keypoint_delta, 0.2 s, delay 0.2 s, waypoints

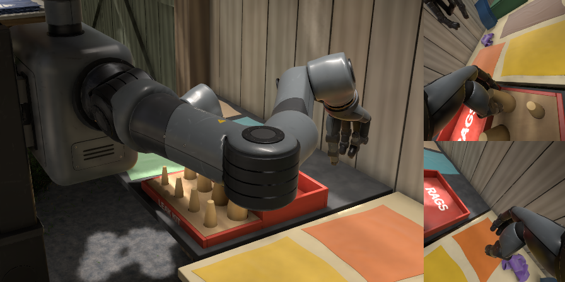R 265 486 1052, 0 100 0, 63 0 78, 34, tips 17 21 124, 26 72 125, 6 72 125, -13 40 67. L 64 627 1157, -2 100 2, -95 -3 30, 28, tips 17 -24 124, 25 -69 125, 6 -66 125, -14 -43 56. Base. Camera 722, 0 40 92, 100 0 0

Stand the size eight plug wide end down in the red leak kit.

R500500500t499499500i500500500r500501499 L500502500515501495486500505t501489498i499506499m500505498r500500500
